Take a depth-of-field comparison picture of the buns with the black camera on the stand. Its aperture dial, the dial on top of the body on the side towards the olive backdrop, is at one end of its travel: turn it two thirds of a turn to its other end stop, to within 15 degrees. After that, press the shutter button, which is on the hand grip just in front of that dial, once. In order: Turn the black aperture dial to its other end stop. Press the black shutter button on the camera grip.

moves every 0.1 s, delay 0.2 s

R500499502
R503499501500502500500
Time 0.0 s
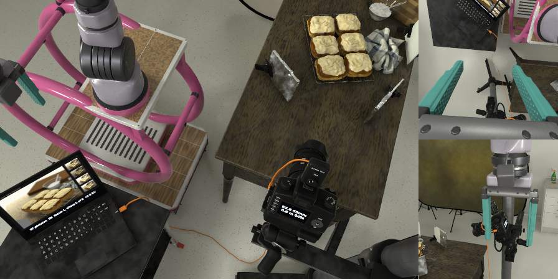C566 R417654322500600500539500592080e432607417

R509499500499506500500
R520498499498514500500
R532498499498521501500
R544498498497529501500
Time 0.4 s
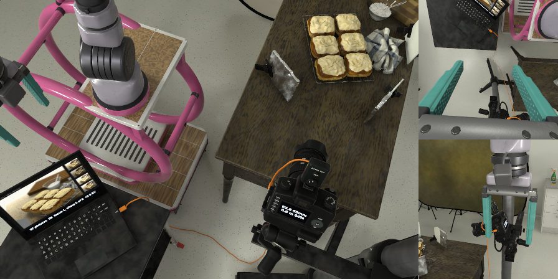C566 R421654322500600499547501588080e432607418

R553499497496535500500
R561499497494540499500
R566501496494543499500
R569502496494544498500e510500495
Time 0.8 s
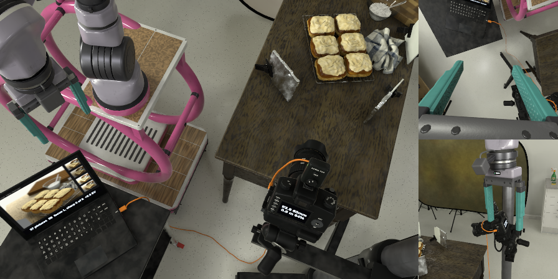C566 R442654320497600494582505557080e434607419

R570503496494545497497
R570503496493545496500
R570504496492545495489
R569505496492544494500
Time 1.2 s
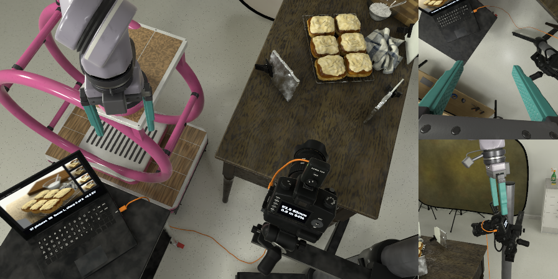C566 R471655318494599488600506498080e437607415

R568505496492543494500
R568506496492543493493
R567507496492542493500
R567508496492542492492
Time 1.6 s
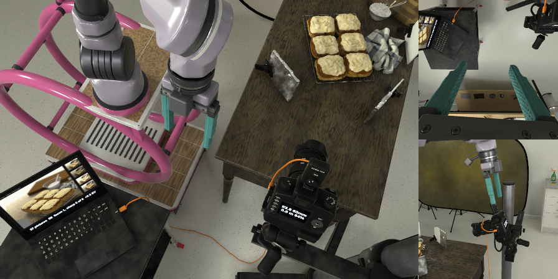C566 R499658316492598481581495441062e438607399

R568509496491543491500
R569510496491543490493e536519443
R569512496491542490500e546523451
R566513495491541490497e553526462
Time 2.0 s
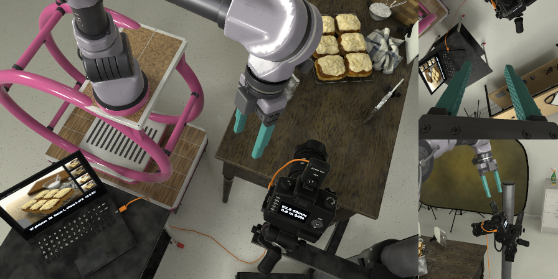C566 R527662314490596475533480408047e447612374

R565514496490538490500e558528473
R561515496491535490500e558530481
R557517496492531491500e556531488
R550518495493526492500e552531492
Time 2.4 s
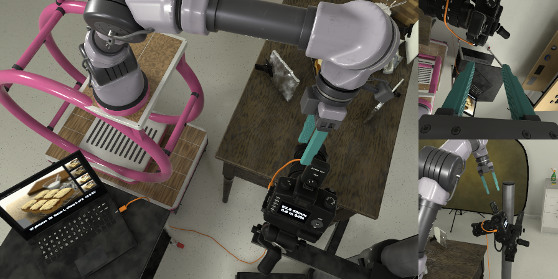C566 R554668312487594470478468408044e471624361

R543519495494521493500e545530495
R533520494495516494500e534525496
R521520495496511496500e521518495
R511518496498506498500
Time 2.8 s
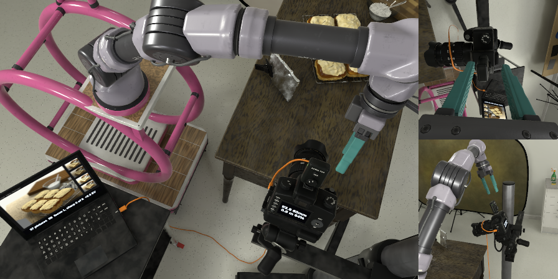C566 R572677309486593466447464423044e490636359

R503513497
R499507499
R498501500
hold
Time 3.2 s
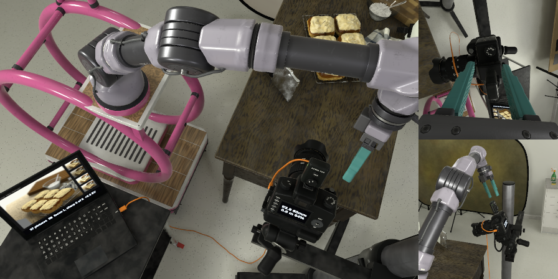C566 R575683308486593466442464427044e492639357

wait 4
R498497503
hold
R498497502
hold
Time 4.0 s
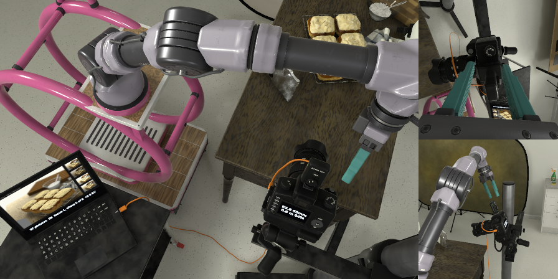C566 R575683308486593466443464426044e492639357

hold
R498500501
R496508498
R494517493500501500500
R493526489
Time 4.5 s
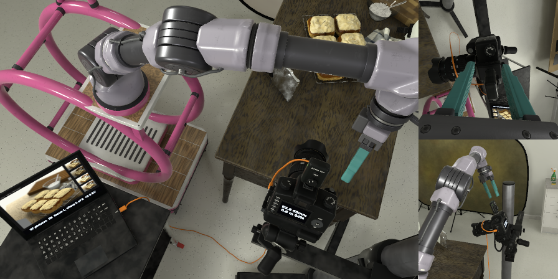C566 R575683308486593466443464426044e491638356

R493530488500501499500
R493531489500501499500
R494530490e496501493
R495527492e504495512
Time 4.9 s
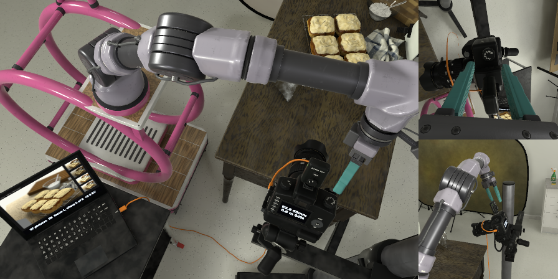C566 R572694303486593466442464427044e487639351

R495521493e508491522
R497512496e507493519
R497507497e505497510
R498502499
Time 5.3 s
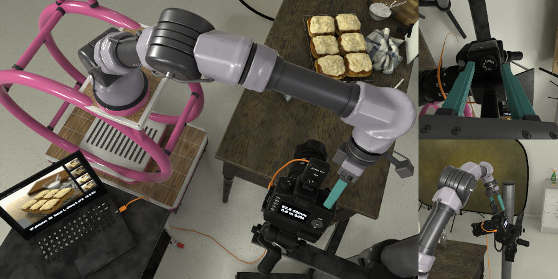C566 R570705299486593466441464427044e490637357

hold
hold
hold
hold
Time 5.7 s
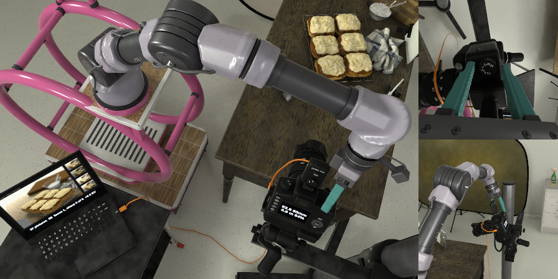C566 R570707298486593466441464427044e490637358

hold
R500499502
hold
R500499503
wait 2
R499498501
